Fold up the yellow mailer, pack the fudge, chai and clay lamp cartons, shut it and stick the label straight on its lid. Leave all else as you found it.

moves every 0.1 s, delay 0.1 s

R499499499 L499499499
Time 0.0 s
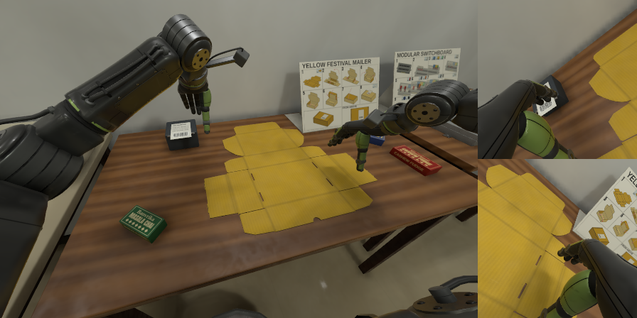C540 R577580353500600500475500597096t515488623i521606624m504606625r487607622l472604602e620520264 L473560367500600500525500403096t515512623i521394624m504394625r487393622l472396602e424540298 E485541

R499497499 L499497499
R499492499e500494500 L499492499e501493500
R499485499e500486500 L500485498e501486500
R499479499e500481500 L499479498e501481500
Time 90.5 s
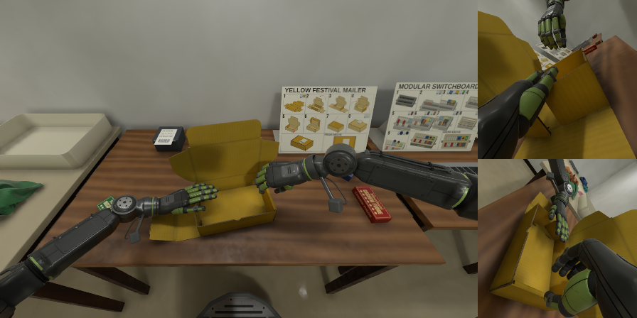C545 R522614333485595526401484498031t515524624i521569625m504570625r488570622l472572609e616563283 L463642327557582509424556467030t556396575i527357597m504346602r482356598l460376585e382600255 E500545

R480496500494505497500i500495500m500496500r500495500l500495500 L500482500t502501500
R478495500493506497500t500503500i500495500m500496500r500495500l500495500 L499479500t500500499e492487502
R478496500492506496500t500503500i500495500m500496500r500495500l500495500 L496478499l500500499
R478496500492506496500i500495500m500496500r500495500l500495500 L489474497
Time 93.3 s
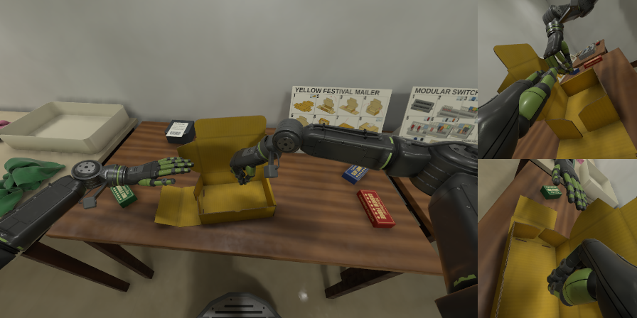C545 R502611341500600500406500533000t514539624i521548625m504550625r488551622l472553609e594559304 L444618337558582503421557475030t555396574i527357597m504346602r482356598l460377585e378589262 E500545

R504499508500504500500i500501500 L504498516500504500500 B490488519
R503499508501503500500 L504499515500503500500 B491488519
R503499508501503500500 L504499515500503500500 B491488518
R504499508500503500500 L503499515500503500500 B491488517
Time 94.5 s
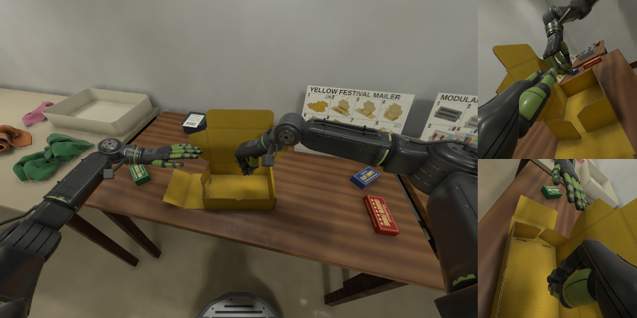C545 R505611350500600501410500544000t514539623i521548625m504550625r488551622l472553609e593559304 L447618353558582496419557484030t555396574i527357597m504346602r482356598l460377585e391591282 E500545

hold
hold
hold
hold
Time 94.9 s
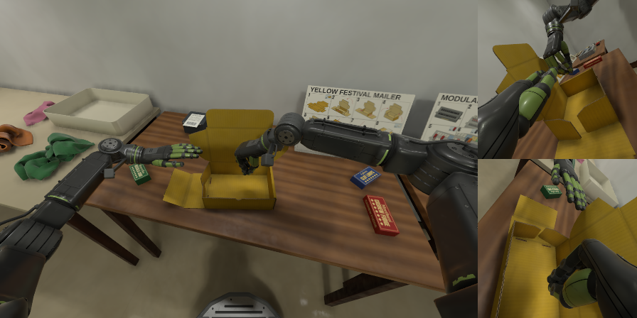C545 R505611350501600500410501544000t514539623i521548625m504550625r488551622l472553609e593559304 L447618353558582496419556484030t555396574i527357597m504346602r482356598l460377585e392591282 E500545

Rt500503499i501502500
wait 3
Lt507505503i499503504m500502501
Lt522527517i498513514m500509509r501504504l501501501
Lt518557535i496525521m500526517r502513512l503504506
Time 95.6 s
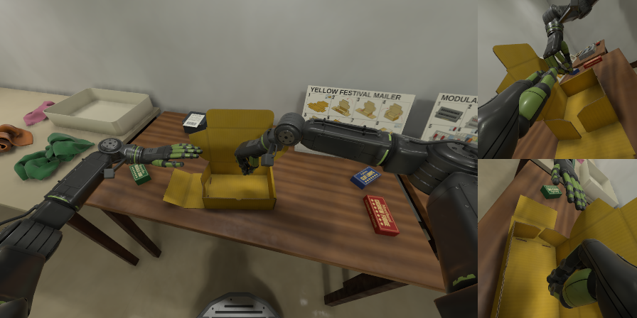C545 R505611350501600500410500544000t514539623i522548625m504550625r488551622l472553609e593559304 L447618353558582496419556484031t559399576i526358599m504348604r482356598l460377585e391591282 E500545

Ri500502500 Lt489582545i495533522m500539519r504527520l506509511
Rt501503499 Lt443591534m500537514r504524516l509514514
Lt447563516i498512505r503522511l509515512
Lt461535501r501514505
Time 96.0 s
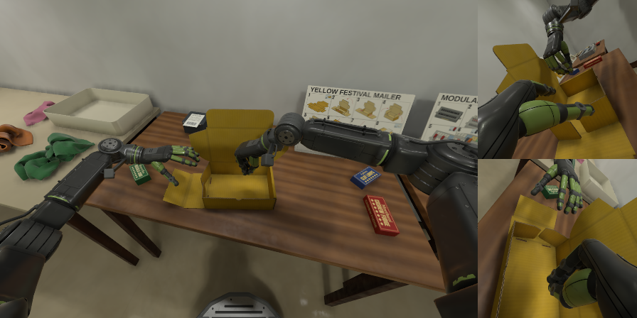C545 R505611350501600500410500544000t514539623i521548625m504550625r488551622l472553609e593559304 L447618353558582496419556484083t542490626i521395624m504389625r487382618l468388597e391591282 E500545

Lt486513497i500498499
Lt493505499r500504501l501501501
R501500499 L500499499t496495501i501501500m500503500r500505500l501502502
R501512499 L489501498502501502500t498485501i501509500m500512500r500513500l501509505
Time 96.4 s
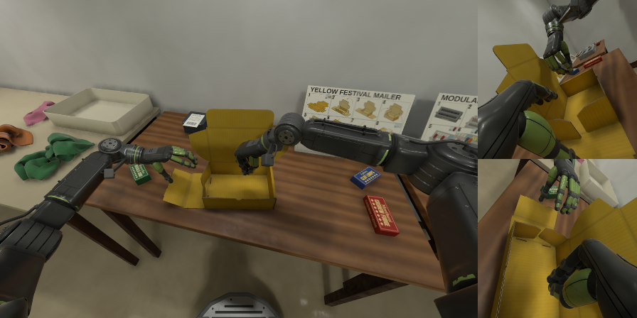C545 R505611350501600500410500544000t514539623i521548625m504550625r488551622l472553609e593559304 L447618353558582496419556484096t517512623i520398626m504394626r487393621l472395602e391591282 E500545

R501527500500499501500 L475503496504503504500t499484501r500513500
R500533500 L467505495505504505500t500488500i500506499m500511500r500513500l500508504
R500533499 L466506496505504506500t500489500i500507499m499511500r500513500l500510503
R501531499 L468508496505504506500t500488500i500510500m499511500r500513500l500511502
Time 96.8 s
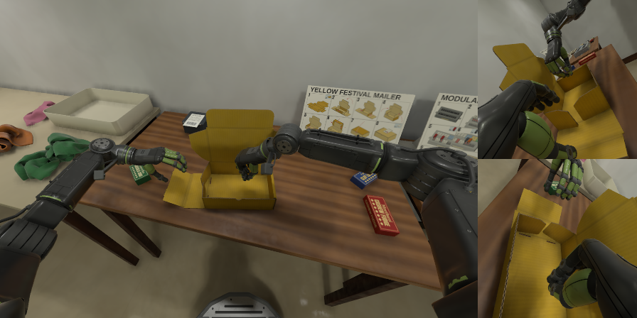C545 R504623350500600500410500543000t514539623i521548625m504550625r488551622l472553609e592566304 L436620352553585498415552491072t515495625i521408626m504407626r487409621l472405607e389588281 E500545

R501530499 L472512495505504505500t500487500i500511500m500512500r500512500l500512501
R501529499e495512500 L487519496503503504500t500489500i500511500m500512500r500512500l500513500
R501527499 L504525498i500511500m500512500r500505500l500506500
R501521500 L514523499t500495499i500504499m500503499r500503500l500504500
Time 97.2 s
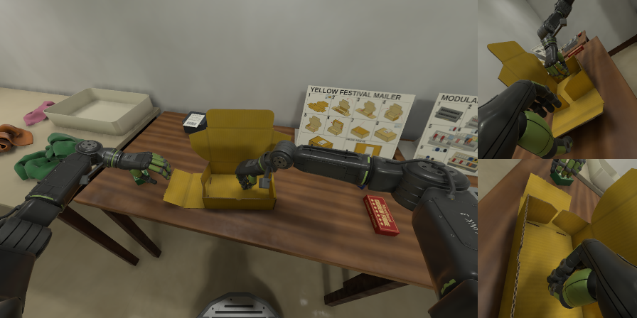C545 R505636350500600500410500543000t514539623i521548625m504550625r488551622l472553609e591572304 L427628351547588501412547498043t515480625i521422626m504422626r487425621l472422609e390589282 E500545

R501514499 L517515499t500500499i500503500m500503500r500502500l500503500
R501510499 L517510498t501491498i500507499m500504499r500503500e504504501
R501510498t501507498i500500499m500499499 L517509498t500501500i500502500m500502500r500502500
R501511498t503524490i499491495m500494497 L511506499t501491499i500505499m500503499
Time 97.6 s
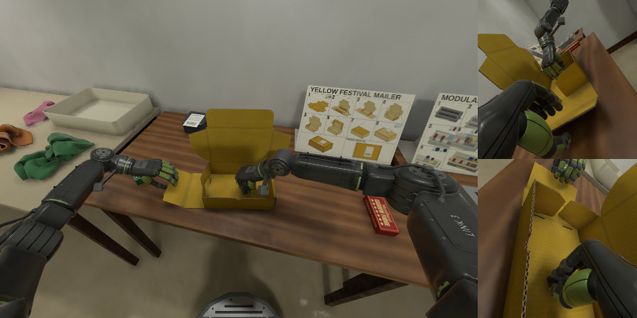C545 R504641351499600501410499543000t514539623i521548625m504550624r488551622l472553609e590574304 L433635351547588500412547498031t516475623i521429625m504428625r487428621l472426609e392592282 E500545

Rt506537480i498483490m501491495 L505503501t499504501i500499500m500500501
Rt507540477i497481489m501490495 Lm500501500
L500500501
Rt508537478
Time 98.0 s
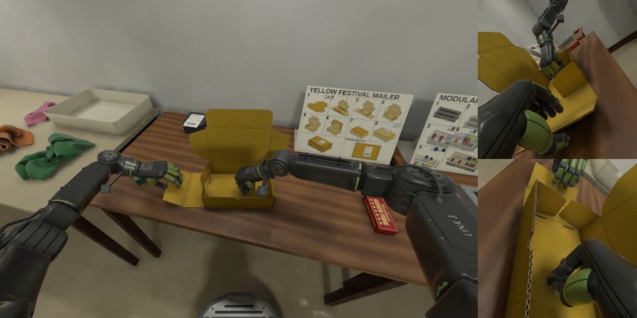C545 R504642351499600501410499543000t513544622i521546624m506548624r488551622l472553609e589574304 L435636352547588501412547498031t515476624i521430625m504429626r487428621l472426609e393593283 E500545

Lm500499500
Lm500499500
L501499500
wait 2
Lt500497500i500502500m500503500r500503500l500504500
Lt500495500i500503500m500505500r500505500l500506500
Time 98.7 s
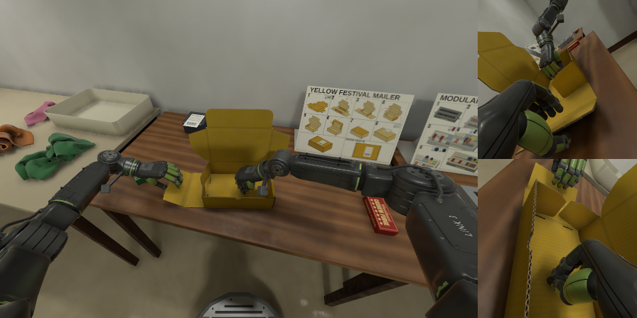C545 R504642351499600501410499544000t513545622i521546624m506549624r488551622l472553609e589574304 L435636352547588501412547498033t515477624i521430625m504429625r487428621l472427609e393593283 E500545

Li500503500
Lt500496500i500504500m500505500r500505500l500505500
Lt500496500m500505500r500505500l500505500
Lt500496500i500504500m500505500r500505500l500505500
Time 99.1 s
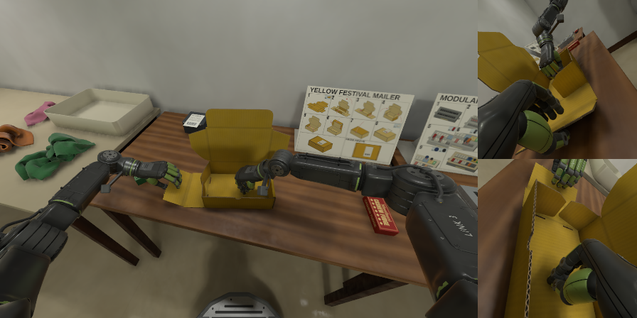C545 R504642351499600501410499544000t513545622i521546624m506549624r488551622l472553609e589574304 L435636352547588501412547498022t515472624i521434625m504435625r487435621l472434609e393593283 E500545

Lt500496500i500504500m500505500r500505500l501505500
Lt500496500m500505500r500505500l501505500
Lt500496500i500504500m500505500r500505500l500505500
Lt500496500i500504500m500505500r500505500l500505500
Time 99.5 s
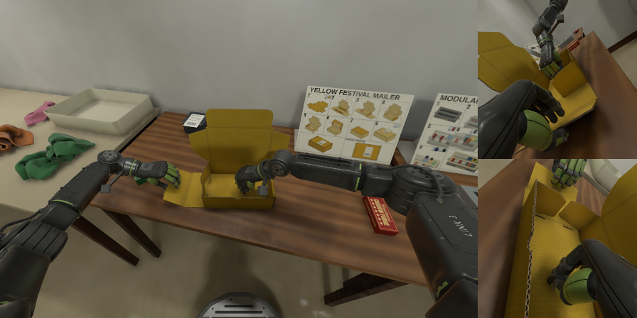C545 R504642351499600501410499544000t513545622i521546624m506549624r488551622l472553609e589574304 L435636352547588501412547498012t515467624i521438625m504442625r487441621l473440609e393593283 E500545

L501499500t500496500i500504500m500505500r500505500l500505500
Lt500501500i500504500m500505500r500505500l500505500
Li500504500m500505500r500505500l500504500
Li500504501m500500499
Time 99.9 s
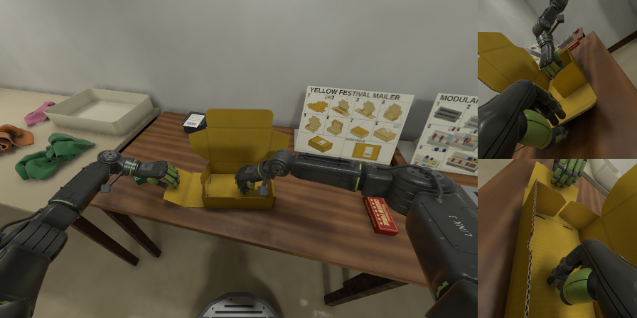C545 R504642351499600501410499544000t513545622i521546624m506549624r488551622l472553609e589574304 L435636352547588501412547498007t515466625i521443625m504446626r487446622l472445609e393593283 E500545

Li500504500m500499499
Li500505500
Lt501486496i499506497m500505499r501502499l500503500
Lt503470487i499513493m501510496r501504498
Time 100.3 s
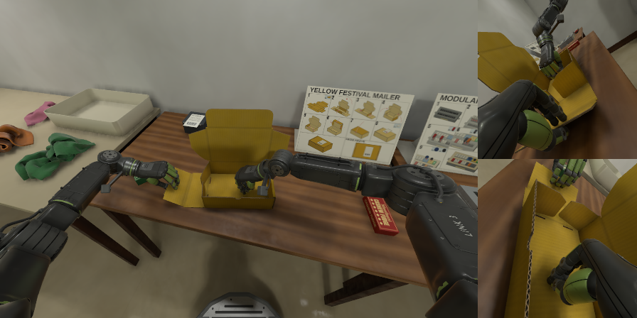C545 R504642351499600501410499544000t513545622i521546624m506549624r488551622l472553609e589574304 L435636352547588501412547498004t515466624i521448626m504446625r487448622l472448609e393593283 E500545

Lt506458477i498520488m501513494r501506497
Lt506462479i498520489m501514493r501507497
hold
Lm503515492
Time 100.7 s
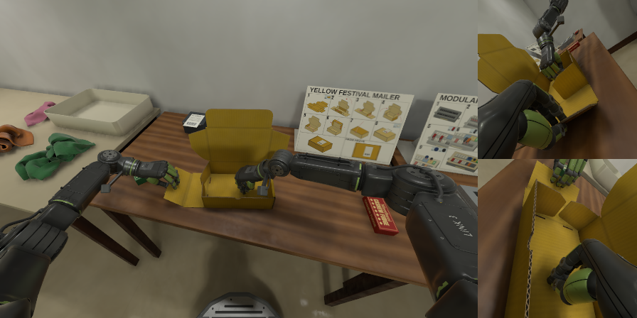C545 R504642351499600501410499544000t513546622i521546624m506549624r488551622l472553609e589574304 L436635352548588501412548499000t515462623i521449624m501447626r487449622l472450609e393593283 E500545

L498502501t506464480
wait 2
Rt507530482i498484491m499492496
Rt506523488i499489495m498494498 Lt505464480m504516491r501507496
Rt504515492i500494497m498497499
Rt504506496i502498499m498499500
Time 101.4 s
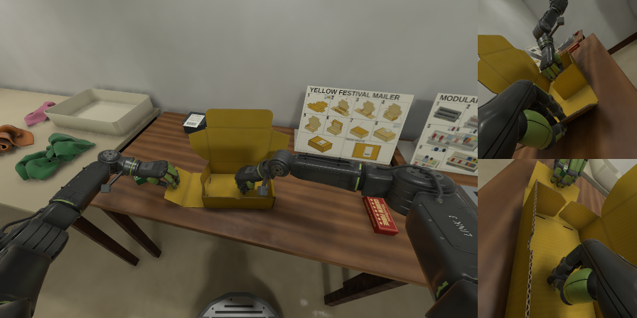C545 R504642351499600501410499543000t510544622i518547624m504549624r488551622l472553609e589574304 L436635352548588501412548499000t515461623i521449624m504447625r487448621l472450609e393593284 E500545

Rt505499500i505503502m499502502
Rt502496500i502504502m499503502
hold
Rt503511495i500499499m500500501 L499501500
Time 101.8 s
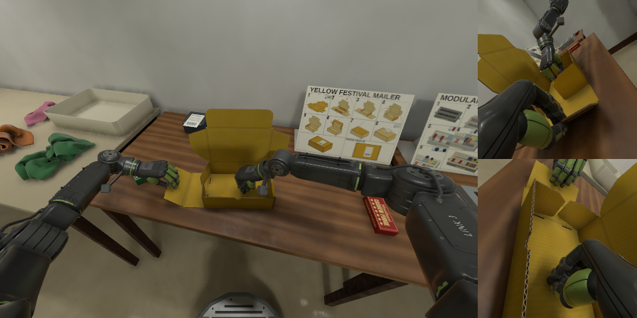C545 R504642352499600501410498544000t512542622i522546624m503549624r488551622l472553609e589574304 L436635352548588501412548499000t516462623i522449624m507447625r487448621l472450609e393593283 E500545

Rt506527487i498490494m501495498 L503491500500500504500
Rt508537479i498483490m501492496 L510477500500499506500
Ri497484491m501492496 L516468500500499509500
L520466500499499511500i498518490l501502499
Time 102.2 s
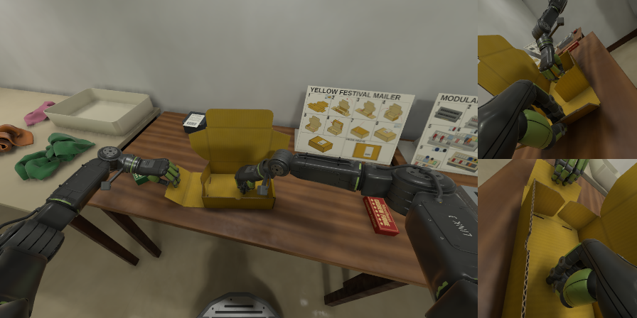C545 R504642351499600501410498543000t513549619i521545623m502548623r488551622l472553609e589574304 L439630352543590501410543499000t515461623i521449624m507449625r487449621l472450609e390590282 E500545

Rt508529482i499483491 L524467500499499512500
Rt507527483i499484492 L527469501500499513500
Rt505520488i500489495m502494498 L531472501500499514500t505464480i499516492l502504499
Rt504513492i501494498m502497499 L535473500500499514500e508483519
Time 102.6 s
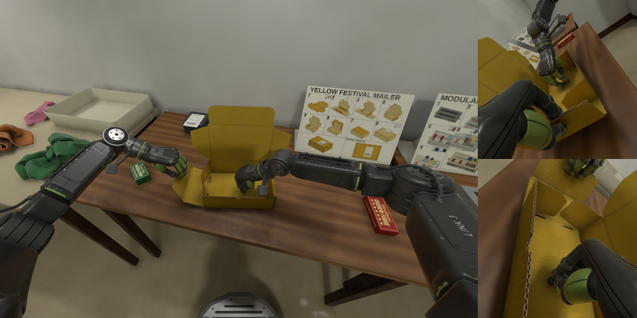C545 R504641352499600501410498544000t512550620i520544623m502548623r487551622l472553609e590574304 L448618352524597500403524499000t515462623i520451623m507450624r487449621l472447610e390584287 E500545

Rt503506496i503499500m501499501 L540478501500499514500i499515492m499512492l503507498e513484521
Rt502498499i505504502m501501502 L542485501501499513500e518488523
Rt499493501i503509503m500503503 L545489501501499512500t506460478i499512493m500509493l504508497e523490524
Ri503510504m499504503 L545490501501499511500t506457476i499515492m502507496r501504498l501506498e525490523
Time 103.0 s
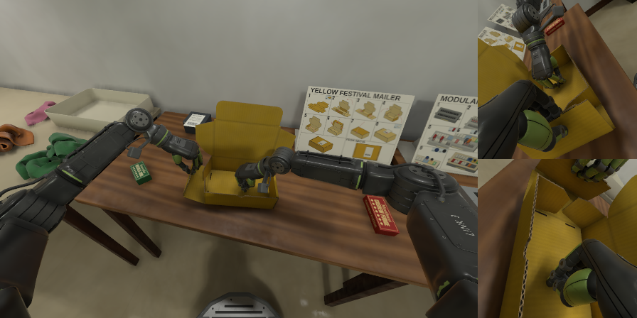C545 R504639353498600502410498544000t513546619i522541622m503547623r488551622l472553609e591573304 L462613351501600499400501499001t515469625i521453622m503453623r487450620l472445611e399578297 E500545

Rt498495501i504511505m499505504 L523492501
Rt497495501 L495495501502499497500t506452475i496513493l497503499
Rt497494501i504508503 L468504501501499493500t506460479i498521489m501514493r501506497
Ri504509503 L460509500500499488500
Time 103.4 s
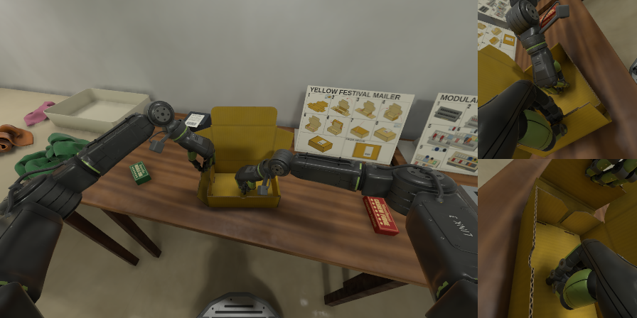C545 R503642351499600501410498543000t513546619i523544624m503548623r488551622l472553609e588574304 L464611351495600501400495499000t515463623i520451623m505451624r487449621l476451609e396577296 E500545

Rt497494501m499505503 L460512501500499485500
L463513501500499484500
L475508500500499489500
L489502500
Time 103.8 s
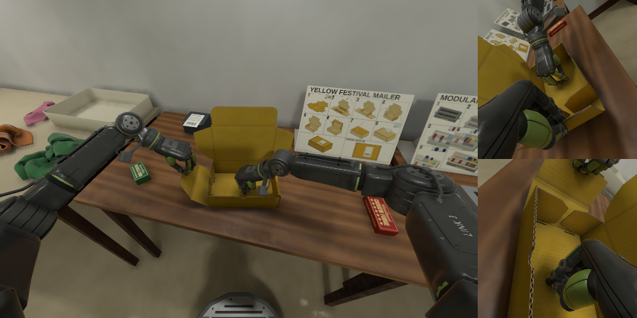C545 R504642351499600501410498543000t513545618i523544623m503547623r488551622l472553609e589574304 L450617351516599500401516498000t514464624i520453624m503452625r488452620l474452608e390582287 E500545

Rm498505503 Lt506459477m502513492r501503499
hold
L498500500t505464482i499516491m502512493r501502499
Lt502484495i499507497m501505498r500501499
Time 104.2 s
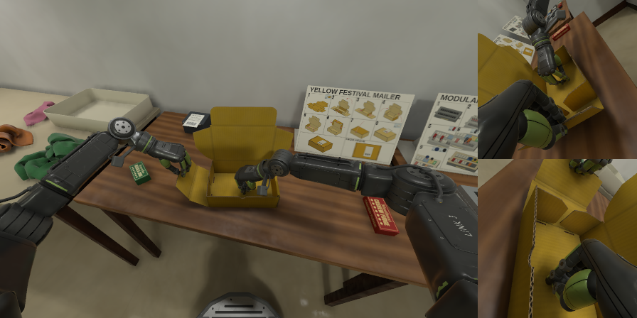C545 R504642351499600501410498543000t513545618i523544624m503547623r488551622l472553609e589574304 L449617351518598500402518498000t514464624i520453624m504452625r488452620l473452608e389583286 E500545

Rm499506504 Lt500501500i500499500m500499500r500499500l500499500
Lt500503500i501497500m500497500r499497500l500497500
Lt500504499i501495500m499495500r499495500l499495500
Lt500512499i501481502m499484500r500489500l498482501
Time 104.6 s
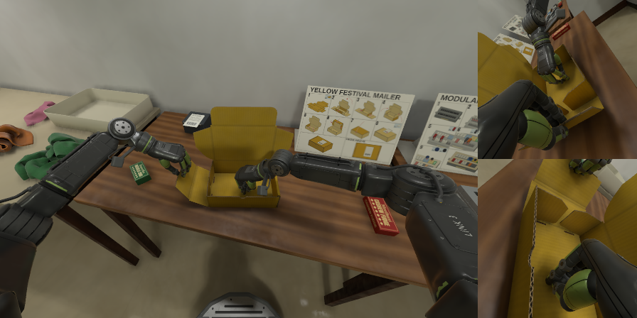C545 R504642351499600501410498543000t513545618i523544624m503547623r488551622l472553609e589574304 L449617352518598501402518498002t514467625i521451624m504450625r488450620l474450608e389582286 E500545

Rm498506504 Lt501521499i500477501m500475500r500478501l498474501
Lt501515500i500478501m501481500l499479501
Li500486500m501486500l500487500
Lr500491500l501492499
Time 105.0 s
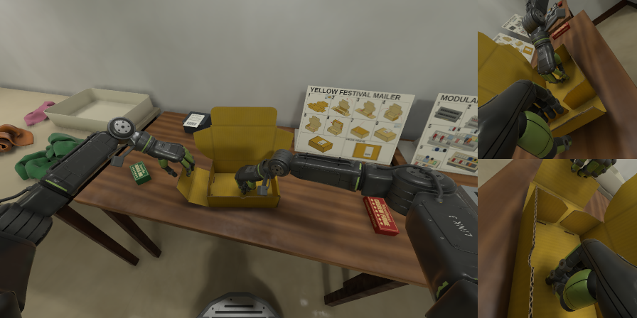C545 R504642351499600501410498543000t513545618i523544624m503547623r488551622l472553609e589574304 L448617352517598501402517498043t515485624i521427625m504427625r487429621l472425610e389582287 E500545

hold
Lt500499500
Ll500499500
L498495499500501499500
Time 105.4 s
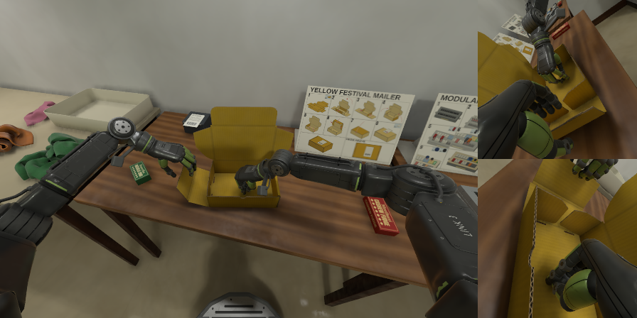C545 R504642351499600501410498543000t513545618i523544624m503547623r488551622l472553609e589574304 L449617352517598501402517498048t515485624i521422625m504422625r487422621l473419609e389582287 E500545

L494489499500501498500
L491482500500500497500
Ri503509503 L490478499500500495500
L481482499500500491500e491494493
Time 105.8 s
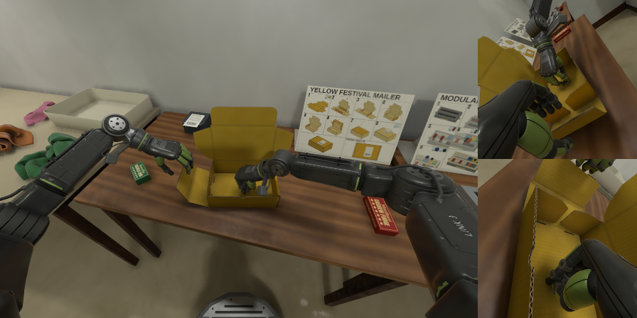C545 R504642351499600501410498543000t513545618i523544624m503547623r488551622l472553609e589574304 L446612352521598500402521499048t515485624i521422625m504422625r487422621l472419609e388581286 E500545

L471491500500500486500
L463507502500500482500
L462524502500500480500
L476538502500500482500
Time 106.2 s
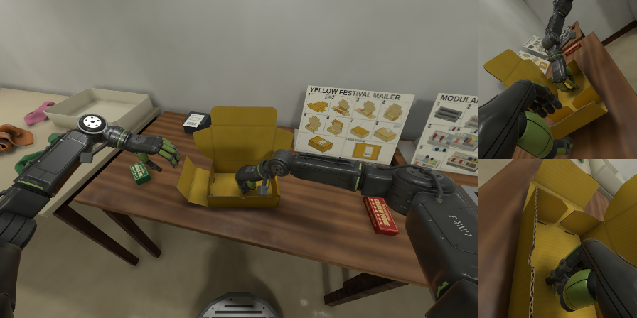C545 R504641351499600501410498543000t513545618i523544624m503547623r488551622l472553609e589574304 L433611352542591501409542498048t515485624i521422625m504422625r487422621l472419609e386583282 E500545

Rm498507504 L495545500500500486500
L505533499500500493500
L504513499
hold
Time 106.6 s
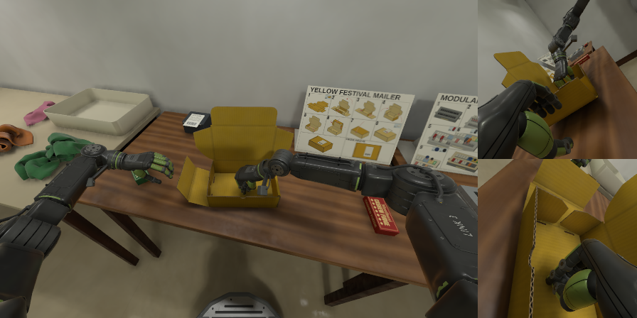C545 R504641351499600501410498543000t513545618i523544624m503547623r488551622l472553609e589574304 L430625353558582501418558498048t515485624i521422625m504422625r487422621l472419609e392590284 E500545

hold
L513505502500500500500
L525510505
L529508504500499500500
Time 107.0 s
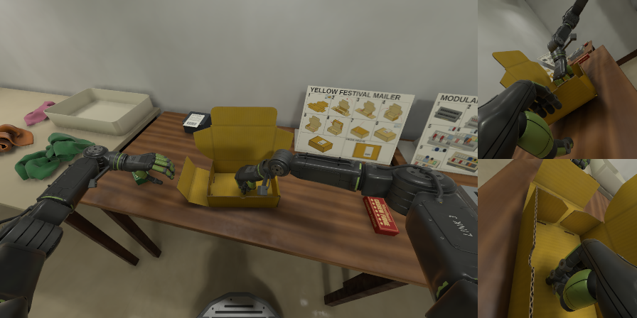C545 R504641351499600501410499543000t513545618i523544624m503547623r488551622l472553609e590574304 L434627353558582501418558498048t515485624i521422625m504422625r487422621l472419609e394592285 E500545

L528501503e503504500
L525492501
L523486500
L523484500
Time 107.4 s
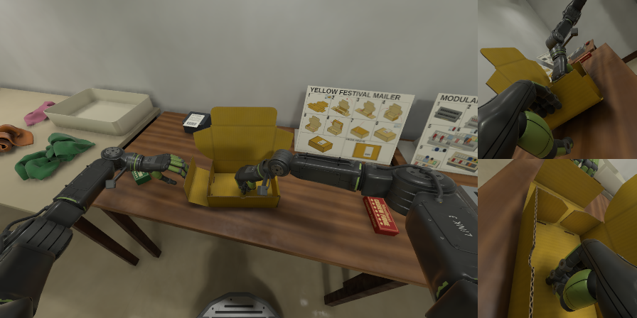C545 R504642351499600501410499543000t513545618i523544624m503547623r488551622l472553609e589574304 L445627354557582502418558498048t515485624i521422625m504422625r487422621l472419609e394593284 E500545

L524485500500500501500
L526488500500500502500
L527491500500500502500i500499500
L528494500500500502500
